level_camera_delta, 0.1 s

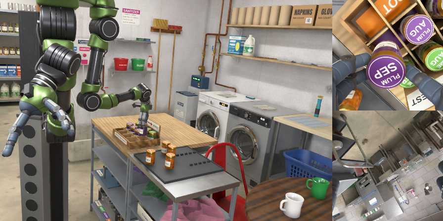R -265 245 607, 30 57 -76, 90 -43 4, 126, tips 0 -75 146, 12 74 147, -12 74 147. L -96 557 1758, -2 100 -2, 24 2 97, 41, tips 0 29 145, 12 -30 146, -12 -29 147. Base. Camera 1549, 2 25 97, 100 -8 0

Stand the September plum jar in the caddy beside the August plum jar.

R500500500 L500544500501500500485t500485496i500511498m500513497 B500500500
